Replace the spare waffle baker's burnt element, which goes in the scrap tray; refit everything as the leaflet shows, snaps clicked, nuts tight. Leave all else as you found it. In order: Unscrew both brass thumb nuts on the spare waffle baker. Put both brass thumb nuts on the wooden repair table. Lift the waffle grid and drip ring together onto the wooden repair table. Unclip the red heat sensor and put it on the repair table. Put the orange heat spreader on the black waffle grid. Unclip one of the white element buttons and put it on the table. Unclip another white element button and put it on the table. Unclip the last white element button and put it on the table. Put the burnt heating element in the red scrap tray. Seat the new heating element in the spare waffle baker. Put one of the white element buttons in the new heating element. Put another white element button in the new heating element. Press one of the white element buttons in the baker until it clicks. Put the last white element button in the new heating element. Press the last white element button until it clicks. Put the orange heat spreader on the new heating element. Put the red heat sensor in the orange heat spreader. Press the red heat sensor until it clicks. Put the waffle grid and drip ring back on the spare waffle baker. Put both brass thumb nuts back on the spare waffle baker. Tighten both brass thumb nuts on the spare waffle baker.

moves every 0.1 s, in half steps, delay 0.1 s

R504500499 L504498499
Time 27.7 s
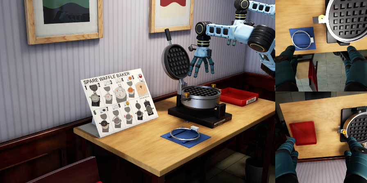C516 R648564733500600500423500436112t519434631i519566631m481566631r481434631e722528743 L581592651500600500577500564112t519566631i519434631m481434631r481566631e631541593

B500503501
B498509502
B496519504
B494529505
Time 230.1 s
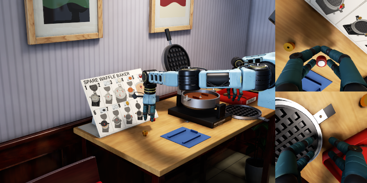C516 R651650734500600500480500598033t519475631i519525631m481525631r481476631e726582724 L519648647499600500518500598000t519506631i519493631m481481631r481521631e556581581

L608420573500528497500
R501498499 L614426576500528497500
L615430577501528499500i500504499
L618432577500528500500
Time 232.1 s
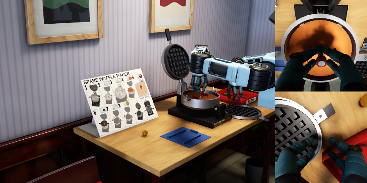C516 R651650735500600500480500598033t519475631i519525631m481525631r481476631e726582724 L587626695500600500570500571000t519506630i519493630m481481631r481521631e573573619

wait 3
R499498496 L499498496
R497498494 L497500494
hold
L497500494
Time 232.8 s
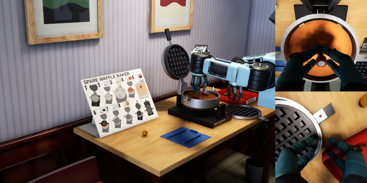C516 R651650734500600500480500598033t519475631i519525631m481525631r481476631e726582724 L587626695500600500570500571000t519506630i519493630m481481631r481521631e573574619

Le501496501
hold
R500498497
hold
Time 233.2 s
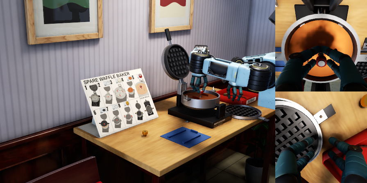C516 R650650734500600500480500598033t519475631i519525631m481525631r481476631e725582724 L586626694500600500570500571000t519506630i519493630m481481631r481521631e573573619

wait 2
L499508496
L497516497
L497522497
L497524497
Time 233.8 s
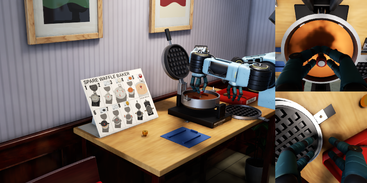C516 R650650734500600500480500598033t519475631i519525631m481525631r481476631e725582724 L586628694500600500570500571000t519506630i519493630m481481631r481521631e573574619

L500522497
L500522497
hold
hold
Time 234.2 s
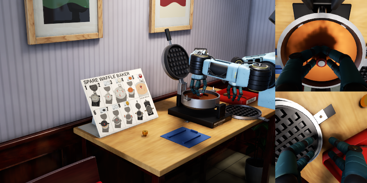C516 R650650734500600500480500598033t519475631i519525631m481525631r481476631e725582724 L586632694500600500570500571000t519506630i519493630m481481631r481521631e573575619

hold
hold
hold
hold
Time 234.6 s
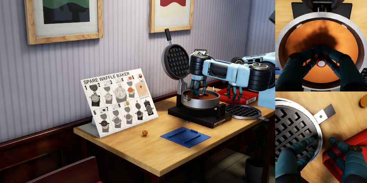C516 R650650734500600500480500598033t519475631i519525631m481525631r481476631e725582724 L586632694500600500570500571000t519506630i519493630m481481631r481521631e573576619

hold
Lt500503500i500499500m500503499r500497499
Lt500513501i500489501m500498500r500501500
L500500497500502500500t500520501i500482501m500494500r500504500
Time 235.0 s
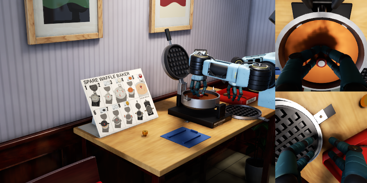C516 R650650734500600500480500598033t519475631i519525631m481525631r481476631e725582724 L586632695500600500570500571002t519509631i519491630m481480631r481521631e573576619

Lt500518500i500482501m500493500r500505500
L500498497500500500500i500488500
L501486496t500504500m500497500
L501474496t500501500i500499500r500501500
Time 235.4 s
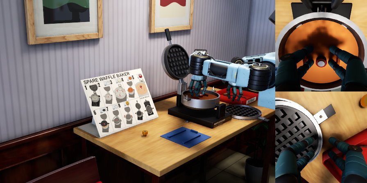C516 R650650734500600500480500598033t519475631i519525631m481525631r481476631e725582724 L586632695500600500571500571036t519527631i519474631m481474631r481526631e573575619

L500462497t500499500
L500458497t500499500
L500468497
L500480497
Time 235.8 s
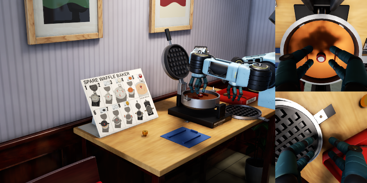C516 R650650734500600500480500598033t519475631i519525631m481525631r481476631e725582724 L586626695500600500570500571036t519526631i519474631m481474631r481526631e573573619

hold
hold
hold
Lt500495500i500506500m500505500r500495500
L500498497500502500500
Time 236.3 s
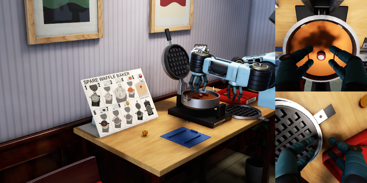C516 R650650734500600500480500598033t519475631i519525631m481525631r481476631e725582724 L586626695500600500570500571034t519525631i519475631m481474631r481526631e573573619

Lt500495500m500505500r500495500
L500500497500500500500t500495500i500506500m500505500r500495500
Lt500495500i500506500m500505500r500495500
Lt500495500i500506500m500505500r500495500
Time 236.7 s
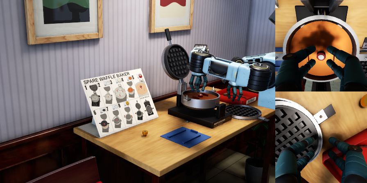C516 R650650734500600500480500598033t519475631i519525631m481525631r481476631e725582724 L586626695500600500571500571020t519518631i519482631m481480631r481519631e573573619

Lt500495500i500506500m500505500r500495500
Lt500495500i500506500m500505500r500495500
Lt500495500i500506500m500505500r500495500
Lt500495500i500506500m500505500r500495500
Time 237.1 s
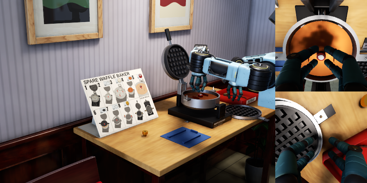C516 R650650734500600500480500598033t519475631i519525631m481525631r481476631e725582724 L586626695500600500571500571007t519513631i519489631m481486631r481514631e573573619

Lt500495500i500506500m500505500r500495500
L501500496t500495500i500506500m500505500r500495500
L501510496t500495500i500504500m500505500r500495500
L503520494t500496500m500505500r500495500
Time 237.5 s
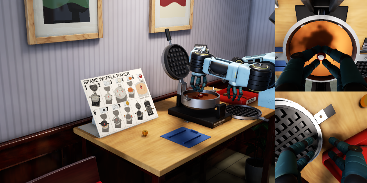C516 R650650734500600500480500598033t519475631i519525631m481525631r481476631e725582724 L586626695500600500571500571000t519508632i519494632m481491631r481509631e573573619

L501526496t500498500i500503499m500501500r500499500
L503526497t500495498i500508497m500505498r500494498
L501522499m500505497r500494497
L500520497i500509497m500506498
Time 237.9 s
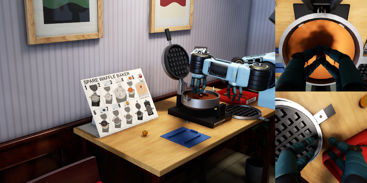C516 R650650734500600500480500598033t519475631i519525631m481525631r481476631e725582724 L586629694500600500570500571000t519506632i519494632m481492631r481506631e573574619

L500524497t500495498m500506498r500495498
L500526497
hold
Lt500496498i500508496
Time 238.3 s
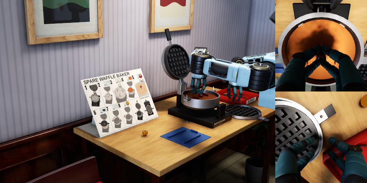C516 R651650734500600500480500598033t519475631i519525631m481525631r481476631e725582724 L586629694500600500571500571000t519506632i519494633m481492630r481505630e573575619

L500524497
Li500507496
Lt500496498
hold
Lt500497498i500506497
hold
L500520497
L500502497t500503500i500499499m500501500r500501501
L506482497501498501500t500513500i500487500m500491501r500511501
L533466493501488501500t500519500i500479500m500484501r500518501
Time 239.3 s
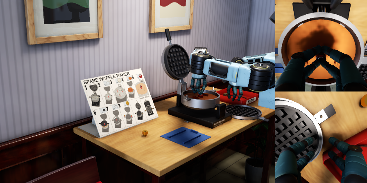C516 R650650734500600500480500598033t519475631i519525631m481525631r481476631e725582724 L586629694500600499571500571000t519509631i519494631m481492630r481505630e573575619

L567454488503474500500r500520501
L605460478503462500500t500509500r500513501
L632478474500454500500m500495500r500506500
L647498473500452500500t500500499i500499500
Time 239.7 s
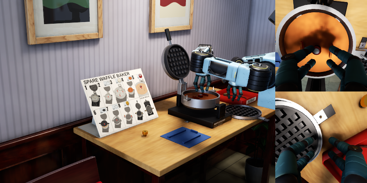C516 R650650734500600500480500598033t519475631i519525631m481525631r481476631e726582724 L596624693500600500561500579035t519526631i519475632m481477631r481524631e574571620

L653512473499450499500t500499500
L656520473499450499500
L656524470499448499500
L654530471500448500500t500499500i500501500e559498546
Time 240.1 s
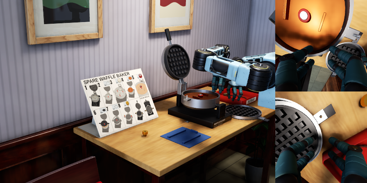C516 R650650734500600500480500598033t519475631i519525631m481525631r481476631e725582724 L620626690500600500538500593034t519525631i519475632m481476631r481525631e580571625

L652536471501448499500
L649546471501450499500
L644558473500450497500
L630574476500450497500
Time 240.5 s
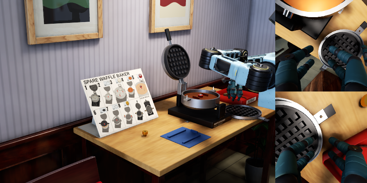C516 R650650734500600500480500598033t519475631i519525631m481525631r481476631e725582724 L643631686499600500512500599033t519525631i519475631m481476631r481525631e590572633

L613590478500450497500
L582592484501458499500
L551582489501466499500
L524556493501478499500
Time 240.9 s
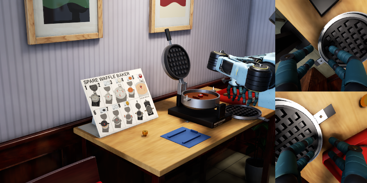C516 R650650734500600500480500598033t519475631i519525631m481525631r481476631e725582724 L660645683500600500487500599033t519525631i519475631m481476631r481525631e600577638

hold
hold
L500504497
hold
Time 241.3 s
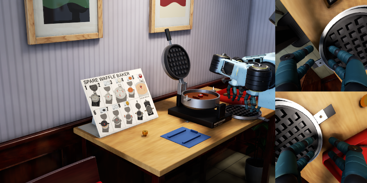C516 R650650734500600500480500598033t519475631i519525631m481525631r481476631e725582724 L662650683500600500479500598033t519525631i519475631m481476631r481525631e601579638

hold
hold
hold
R503522497 L500524497
R503544497 L499546499500500503500
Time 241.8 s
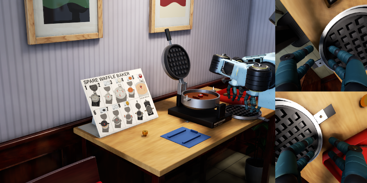C516 R650651734500600500480500598033t519475631i519525631m481525631r481476631e725583724 L662651683500600500479500598033t519525631i519475631m481476631r481525631e601579638

R503558497 L499558499
R503556497 L499556499
R501546499 L500548497500500500500
R501540496 L500540497
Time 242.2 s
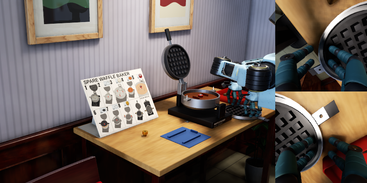C516 R651659734500600500480500598033t519475631i519525631m481525631r481476631e724585724 L661659683499600500479500598033t519525631i519475631m481476631r481525631e603583639

R500526497 L501528496
R501516496
hold
hold
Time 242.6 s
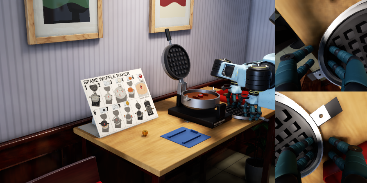C516 R651662734500600500480500598032t519477631i519525631m481525631r481476631e724586724 L662662683499600500479500598033t519525631i519475631m481476631r481524631e603585639

Rr500499500
Rt500498501
Rt500504501i500495500m500495500r500504501 Lt500496501i500506500m500506500r500496501
R501502499500498500500 L499504499
Rt500505500i500495500r500504500 Lt500495500
R500504500t500506500i500495500m500495500r500506500 Lt500494500i500506500m500506500r500495500
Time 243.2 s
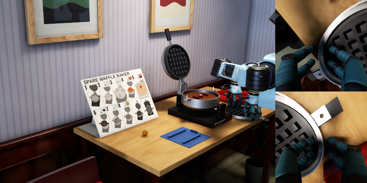C516 R651662734500600499479501598026t519479632i519521631m481521631r481478631e724586724 L662662683499600501479499598028t519524632i519480632m481480631r481522631e604585639

R500504500501502501500t500506500i500495500m500495500 Lt500493500i500506500m500506500r500494500
Rt500501500i500495500m500495500 Lt500499500i500506500m500506500
Ri500495500m500495500r500501500 Li500506500m500506500r500499500
Ri500495500m500495500 Li500506499m500506499
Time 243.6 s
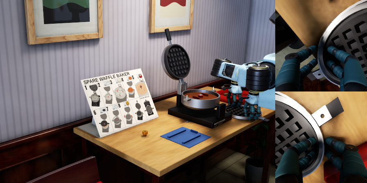C516 R651662734499600499480501598018t519482632i519516631m481516631r481481632e724586724 L661662683499600501479499598019t519521632i519486632m481486631r481520632e603585639

Ri500495500m500495500 Li500501499m500506499
Ri500495500m500495500 Lm500503500
R499504501501498499500t500507498i500492497m500492497r500509497 Lt500487495i500517492m500516492r500481493
Rt500519492i500476487m500476487r500527488 Lt500476489i500533480m500531480r500465482
R500504500t500529485i500463473m500464474r500541475 Lt500468483i500541468m500541467r500455470
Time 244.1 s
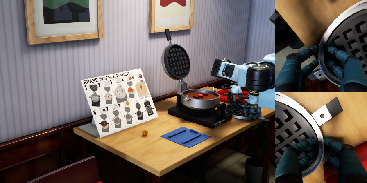C516 R651662734500600499480501598015t519481631i519512632m481512631r481481631e724586724 L662662683499600501479499598013t519519631i519490630m481491631r481519631e603585639

Rt500532482i500459467m500459468r500544470 Li500538470m500538469r500458472
Rt500531483i500460468m500460469r500543471 Lt500471485
Rt500530483 Lm500537470
R500502500501500501500
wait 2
R503486500501502501500 L497488494499502501500
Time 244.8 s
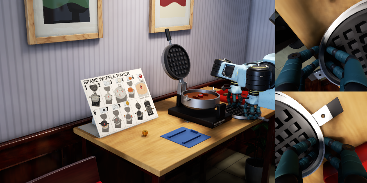C516 R651663734500600499479501598012t518483630i519511631m481511631r481482630e724586724 L661662683500600501479499598010t518518630i519491630m481492630r481518630e603585639

R506468500501506501500 L494470494499506501500
R513444502501516501500 L486446494500514500500
R523422500501524501500 L480424491500524500500
R527412499500532500500 L472416488500532500500
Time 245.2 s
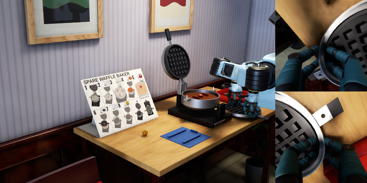C516 R652657734500600500485500599012t518483630i519511631m481511631r481482630e727585723 L660657683499600500485500599011t518518630i519491630m481492630r481518630e601582638

R530410499500536500500 L466412491500536500500
R528410497500538500500 L460412494500536500500
R525410497500538500500e530476490 L458414497500536500500
R521410493500538500500e526476492 L453414495500536500500
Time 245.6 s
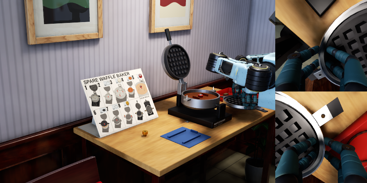C516 R657644734499600500504500600012t518483630i519511631m481511631r481482630e732581722 L654644682500600500504500600011t518518630i519491630m481492630r481518630e595575635

R517410489500538500500e514476492 L449414497500538500500
R510412485500538500500e509480494 L443416494500538500500
R504416482500538500500e503478497 L438418497500538500500
R496418479500538500500e496480501 L431420495499536501500
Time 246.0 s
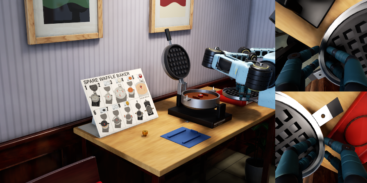C516 R659631733499600500524500597012t518483630i519511631m481511631r481482630e735578721 L646631682500600501524500597011t518518630i519491630m481492630r481518630e589570631

R489422474500538500500e483482506 L424424497500536500500
R480428472500538500500 L417430495500536500500
R473436467500538500500 L411438495500538500500
R464442463500538500500 L404448494501538501500
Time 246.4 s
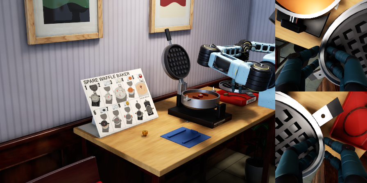C516 R656621729499600500543500590012t518483630i519511631m481511631r481482630e732575721 L634620682500600500543500590011t518518630i519491630m481492630r481518630e582566626

R458450460500538500500 L401456494501536501500
R452460457500536500500 L397464495501536501500
R448470456500536500500 L395472496500536500500
R447478454500536500500 L394480498500538500500
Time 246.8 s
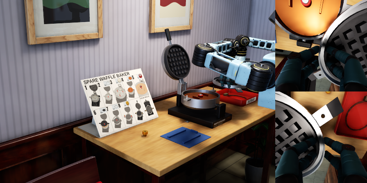C516 R649615724500600500560500580012t518483630i519511631m481511631r481483630e725573724 L618615682500600501560500580011t518518630i519491630m481492630r481518630e575565619

R444484451499538501500t500529485i500460468m500460468 L394488498500538500500
R442490450500538503500 L395492499501538501500
R441494449500538503500 L395496499501536501500
R438498449500536503500e431482504 L397498501501536501500
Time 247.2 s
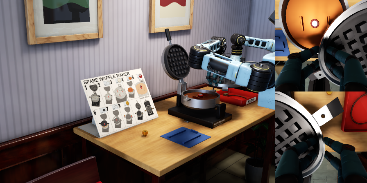C516 R641613717500600500574500567012t518483630i519511631m481511631r481483630e716571725 L602613682500600501574499567011t518518630i519491630m481492630r481518630e569566612

R437498447499536501500e429484502 L398500502501536501500
R435500446500536500500 L400502503501538501500
R434500444500536500500 L401502505500538500500t501472485i499539469
R433502443501538501500 L405504506500538500500
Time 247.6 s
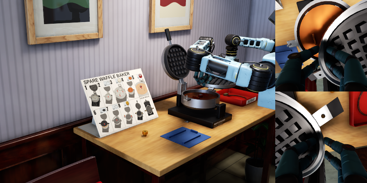C516 R631614709500600501586499551012t518483630i519511631m481511631r481483630e705569725 L586614683500600501586500551011t518518630i519491630m481492630r481518630e566568608

R433504443500538503500 L407506508501538501500
R433506443500538503500 L409508508501538501500
R431510444499536501500 L414512509501536501500
R441518451499530501500 L429520508501530501500
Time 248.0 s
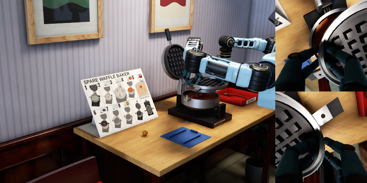C516 R621615701500600501594500533011t518483630i519511631m481511631r481483630e693568724 L571615684500600501594499533011t519518630i519491630m481492630r481518630e565569607

R456524461500524503500 L448526507501524501500
R475520474 L472522505501516501500t500472486m499539469
R489510486500508503500
hold
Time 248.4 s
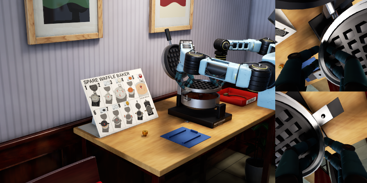C516 R615619697500600501597500522011t518484630i519511631m481511631r481483630e687569722 L564619685500600501597500522011t519518630i519491630m481491630r481517630e565571608

hold
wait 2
R501504501 L508506500
R503512503501498501500 L508514500500498500500
R503518503t501528485i499459467r499541472 L508520500
